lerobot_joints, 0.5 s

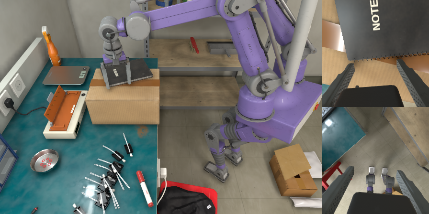R joints -28 38 55 -5 81 28, 508 88 320, 0 0 -100, 0 -100 0, 80. L joints 48 24 96 7 84 -73, 347 589 172, 0 -1 -100, -41 -91 1, 80. Torso joints 238. Camera -301 997 764, 50 -51 -70, -71 -70 1
{"right_j1.pos": -27.6, "right_j2.pos": 37.9, "right_j3.pos": 55.1, "right_j4.pos": -4.6, "right_j5.pos": 81.4, "right_j6.pos": 27.9, "right_grip.pos": 100, "left_j1.pos": 48.0, "left_j2.pos": 24.3, "left_j3.pos": 96.2, "left_j4.pos": 7.4, "left_j5.pos": 83.8, "left_j6.pos": -72.8, "left_grip.pos": 100, "t1.pos": 237.6}

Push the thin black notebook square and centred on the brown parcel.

{"right_j1.pos": -27.7, "right_j2.pos": 37.9, "right_j3.pos": 55.1, "right_j4.pos": -4.6, "right_j5.pos": 81.4, "right_j6.pos": 27.9, "right_grip.pos": 100, "left_j1.pos": 39.4, "left_j2.pos": 21.7, "left_j3.pos": 91.9, "left_j4.pos": 6.4, "left_j5.pos": 82.6, "left_j6.pos": -64.2, "left_grip.pos": 100, "t1.pos": 237.6}
